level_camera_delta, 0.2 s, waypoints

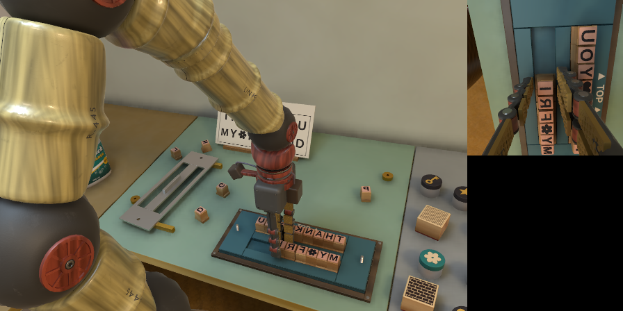R 24 630 574, 0 100 0, 42 0 91, 32. Base. Camera 675, -7 57 82, 99 11 0

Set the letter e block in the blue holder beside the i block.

R500477508500491500500 B500500500
